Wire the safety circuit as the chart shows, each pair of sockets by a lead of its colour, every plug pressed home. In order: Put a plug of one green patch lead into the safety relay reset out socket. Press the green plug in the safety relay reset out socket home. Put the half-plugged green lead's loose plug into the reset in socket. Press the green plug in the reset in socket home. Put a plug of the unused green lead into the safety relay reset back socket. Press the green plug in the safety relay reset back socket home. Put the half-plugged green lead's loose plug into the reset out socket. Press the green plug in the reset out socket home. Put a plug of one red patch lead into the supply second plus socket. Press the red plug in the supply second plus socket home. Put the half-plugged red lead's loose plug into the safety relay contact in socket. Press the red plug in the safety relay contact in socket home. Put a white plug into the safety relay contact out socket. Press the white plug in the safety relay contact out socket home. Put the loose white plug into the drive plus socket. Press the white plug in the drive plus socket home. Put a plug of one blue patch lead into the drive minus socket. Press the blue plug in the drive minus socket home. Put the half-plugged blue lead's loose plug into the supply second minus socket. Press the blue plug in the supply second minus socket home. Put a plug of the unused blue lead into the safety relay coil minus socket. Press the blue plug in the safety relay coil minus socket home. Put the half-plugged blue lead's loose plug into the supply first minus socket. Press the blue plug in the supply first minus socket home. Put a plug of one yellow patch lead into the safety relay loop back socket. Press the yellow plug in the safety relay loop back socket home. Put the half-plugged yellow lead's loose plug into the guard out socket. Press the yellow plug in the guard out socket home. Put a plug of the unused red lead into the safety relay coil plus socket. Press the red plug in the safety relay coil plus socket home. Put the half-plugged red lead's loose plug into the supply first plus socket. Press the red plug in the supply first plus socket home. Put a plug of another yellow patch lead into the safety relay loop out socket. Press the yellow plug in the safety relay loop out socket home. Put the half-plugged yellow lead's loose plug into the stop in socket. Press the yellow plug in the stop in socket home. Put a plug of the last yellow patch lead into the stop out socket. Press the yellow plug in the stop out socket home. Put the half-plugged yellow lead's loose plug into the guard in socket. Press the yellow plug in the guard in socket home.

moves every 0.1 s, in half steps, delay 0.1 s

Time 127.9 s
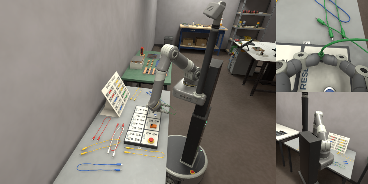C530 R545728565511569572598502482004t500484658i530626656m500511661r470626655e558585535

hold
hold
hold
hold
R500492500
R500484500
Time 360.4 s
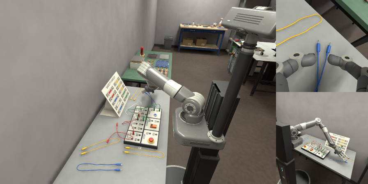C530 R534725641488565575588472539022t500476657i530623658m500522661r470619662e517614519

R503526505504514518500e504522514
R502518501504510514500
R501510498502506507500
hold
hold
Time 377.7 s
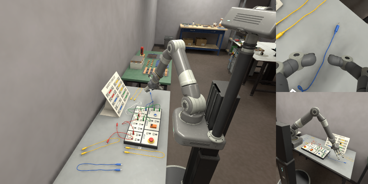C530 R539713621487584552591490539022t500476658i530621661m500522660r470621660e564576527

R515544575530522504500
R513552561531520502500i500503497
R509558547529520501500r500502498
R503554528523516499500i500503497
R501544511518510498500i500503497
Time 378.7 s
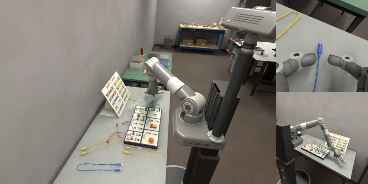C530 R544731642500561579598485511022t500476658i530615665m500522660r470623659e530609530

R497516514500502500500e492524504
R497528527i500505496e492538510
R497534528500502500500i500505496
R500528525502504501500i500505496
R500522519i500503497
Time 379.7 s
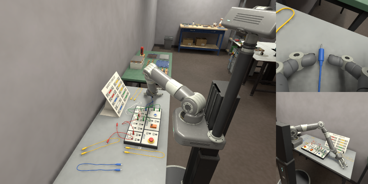C530 R543740651503561579599485507022t500476658i530624657m500522660r470623659e529622534

hold
Rt500505500m500495500r500502498
hold
Rm500495500
Rt500504500m500495500
Rm500495500
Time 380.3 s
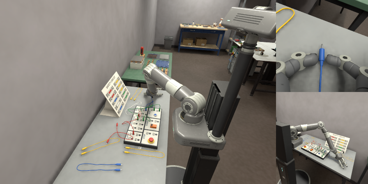C530 R543740651503561579599485507014t500480658i530624657m500517660r470622659e529622534

Rt500503500m500495500
Rt500504500m500495500
Rt500504500m500495500
Rt500500499m500499500
Rt500508495i500497503m500486491r500500499
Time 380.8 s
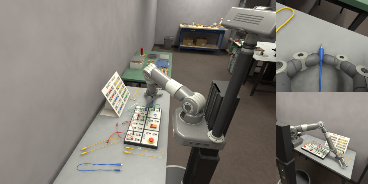C530 R543740651503561579599485507005t500483658i530624657m500512661r470622659e528622534

Rt500516489i500493506m500474480r500497502
Rt500522484i500493506m500466471r500494505
R500500500i500492506r500492506
R498494499t500524483i500492506m500465471r500491507
R498484499i500492506r500492506
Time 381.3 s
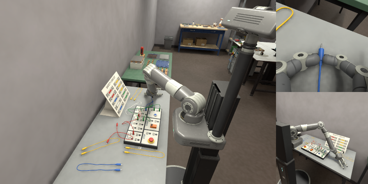C530 R544740651504561579598484507004t500483658i530617663m500511660r470617663e528622533

R498472499i500492505
R500460500i500492505m500464470r500498501
R500456500t500521485i500492505m500467474r500499501
R501466498t500518488i500492505m500472479r500497502
R500484500t500515490i500491505m500476483r500498501
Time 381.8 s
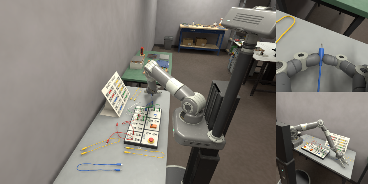C530 R544732651504561579599485507004t500484659i530605672m500511661r470605672e529615532

Rt500512493i500494503m500481488r500499501
R500500500i500498501r500501499
hold
Rt500512492i500516490r500509494
Ri500521486r500509494
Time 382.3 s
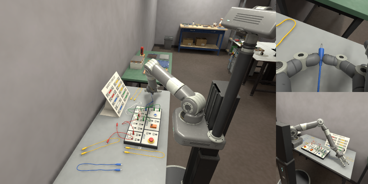C530 R544730650504561579599485507004t500484659i530598676m500511661r470602674e530613532

Ri500520486r500509494
Ri500517487r500511492
Rr500513490
Rr500512490
Rr500509492
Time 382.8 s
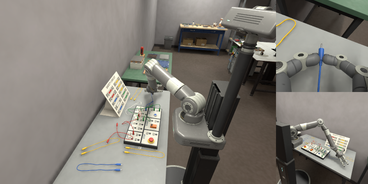C530 R544730650504561579599485507004t500484659i530625657m500511661r470618663e530613532

hold
hold
hold
R497468491496496492500
R495436477491492482500
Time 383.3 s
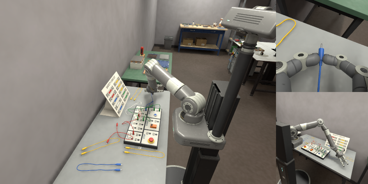C530 R544730650504561579599485507004t500484659i530626656m500511661r470626656e530613532

R487420456487490477500
R486426436484490472500
R482438422484490472500
R479448413484488472500
R481456407482488473500
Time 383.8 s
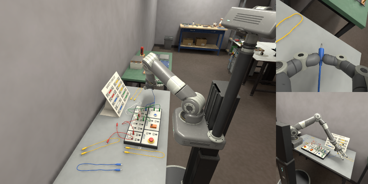C530 R540712636510568573592465520004t500484659i530626656m500511661r470626655e524596516

R479462404482488473500
R477470404482488473500
R476474403482488473500
R478476402481488475500e493468422
R479480400479486474500
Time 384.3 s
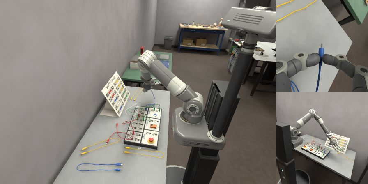C530 R534701607521576562575447540004t500484659i530626656m500511661r470626655e517583487

R479484400479486474500
R477486399479486476500
R477488399479486476500
R476490401479486476500
R476492401478486478500
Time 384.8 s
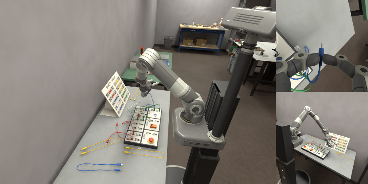C530 R529697582529580552557442558004t500484659i530626656m500511661r470626655e519577472

R477494399478486478500
R477496397476486477500
R475498399475486479500e520480471
R475502399475486479500e520482477
R477502399475484479500e514488477
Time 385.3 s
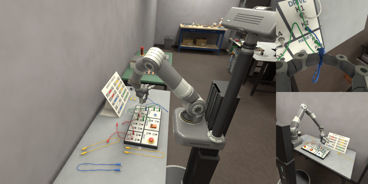C530 R523696553539583540536446576004t500484659i530626656m500511661r470626655e524571459

R477504399475484481500
R477506399475486481500
R477510399472486482500
R475512399472486482500
R475514399472486482500
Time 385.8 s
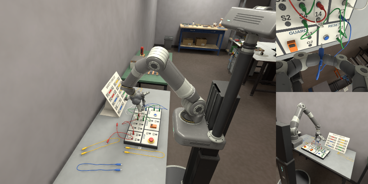C530 R517697525549583528514461591004t500484659i530626656m500511661r470626655e527569453

R477518399472486484500
R478524402471486486500
R478530402471486486500
R478540408471486486500
R479554417473486487500
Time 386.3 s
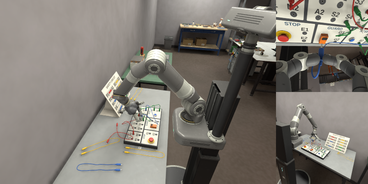C530 R511703497558580515495485599004t500484659i530626656m500511661r470626655e523572450

R486570447480490491500
R493580477487496496500
R498570493492498499500
R500550500
R500526500
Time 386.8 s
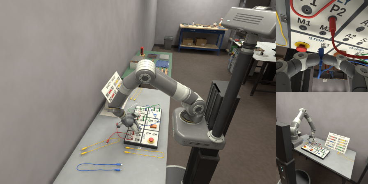C530 R508722485564577508486502599004t500484659i530626656m500511661r470626655e510588450

hold
hold
hold
hold
hold
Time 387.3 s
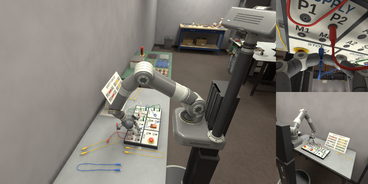C530 R508724485563577507486502599004t500484659i530626656m500511661r470626655e510588450

hold
hold
hold
hold
hold
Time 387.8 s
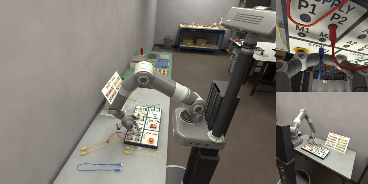C530 R508724485563577507486502599004t500484659i530626656m500511661r470626655e510588450

R499504502501500498500
R499506502
R499508502501502498500
R500510500
R500512500
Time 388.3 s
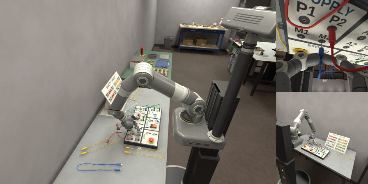C530 R508725485564577507487501599004t500484659i530626656m500511661r470626655e509590450

R500512500
R500510500
R500508500
hold
hold
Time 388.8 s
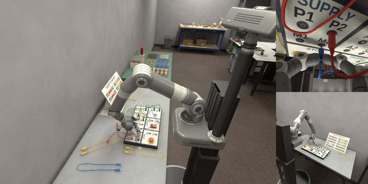C530 R508728485564576507487501599004t500484659i530626656m500511661r470626655e507592450

hold
hold
R500506500
R500510500
hold
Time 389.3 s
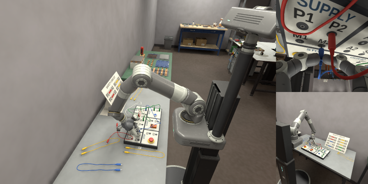C530 R508728485564576507487501599004t500484659i530626656m500511661r470626655e507592450

hold
Rt500499499i500499501m500502498r500498501
Rt500494499m500510499
Rt500493499m500511499r500499500
Rt500495500m500508501
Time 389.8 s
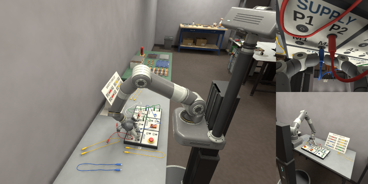C530 R508729485564576507487501599012t500481658i530625656m500516659r470621660e507593450

Rt500499500m500502500r500503497
Rm500499500r500503497
R500498500499498502500m500498500r500503497
R502494501499498516500r500503497
R506490502497500528500r500503497
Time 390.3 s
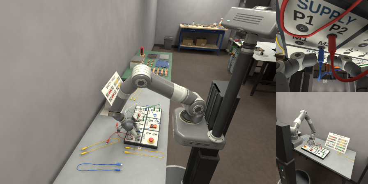C530 R508729485562578507486501599018t500479657i530625656m500520660r470618663e507592450

R508486501497500535500r500503497
R506488502496500537500
R506490500496500537500r500505496
R506492500496500537500r500506495
R506490502496500537500
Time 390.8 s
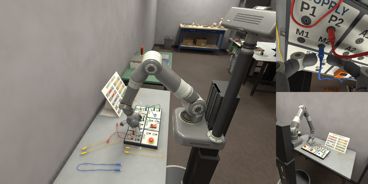C530 R509727485530595504486500599017t500479658i530625656m500519660r470618663e523572456

R506490502495500532500r500505496
R504494501497500520500r500505496
Rr500505496
Rr500503497
hold
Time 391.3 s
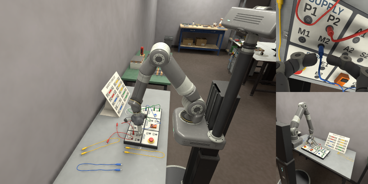C530 R509725485514599502486500599017t500479658i530625657m500519660r470623659e530566461

Rt500504500m500496500
Rt500505500r500501499
Rm500496500
Rt500504500m500495500
Rt500503500
